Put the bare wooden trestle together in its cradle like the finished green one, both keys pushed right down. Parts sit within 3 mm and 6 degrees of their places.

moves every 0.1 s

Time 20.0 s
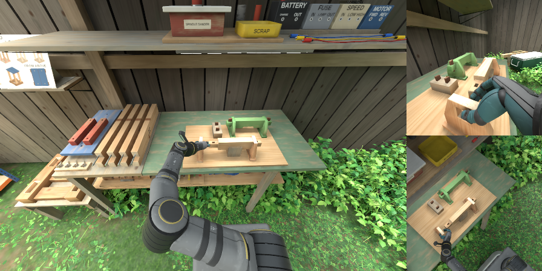C544 R499645386496567574600500505027t513519605i515559605m503559605e481591274

Rt500501500
Ri502500500
hold
hold
R498500494500503500500t500498500i500503500m500502500
R495501488499506500500
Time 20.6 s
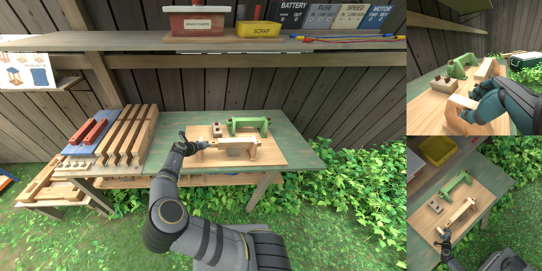C544 R499645386496567574600500505028t513519605i518559605m503560605e480591273

R494508485499508500500m500502500
R494515487498507500500
R497519492499505500500
R499517496
R501511499
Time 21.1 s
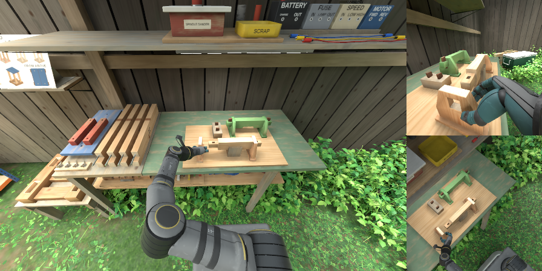C544 R497650381503568573600500496031t512517605i517561605m503561605e479595272

hold
hold
hold
Rt500504500i500498500m500497500
Rt500506500i500495500m500495500
Rt500506500m500495500
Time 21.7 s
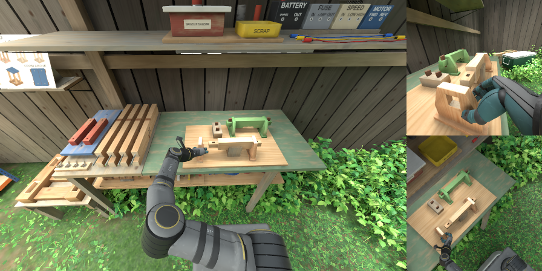C544 R497652381503568573600500496025t513521605i517559605m503558605e479596272

Rt500506500i500495500m500494500
Rt500505500i500495500m500494500
Rt500505500i500495500m500494500
R501500500t500500499i500495500m500497500
Rt500500499m500500499
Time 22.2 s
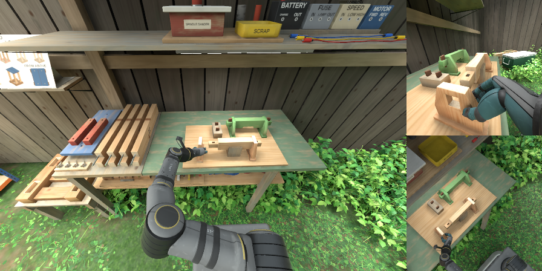C544 R497652381503568573600500496017t513524605i517553606m503553606e479596272

Rt501514496i500493498m500495498
Rt503526490i500487494m501492496
Rt504534484i499482491m501488495
Rt504532485i499481492
Ri499481492
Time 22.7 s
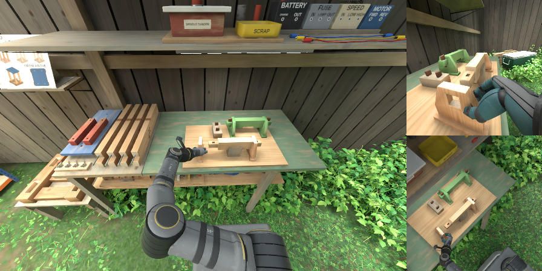C544 R497652381503568573600500496013t513527604i518552605m504553605e479596272

hold
hold
R502499501500498500500
R504499501501496500500
R505499501502494500500
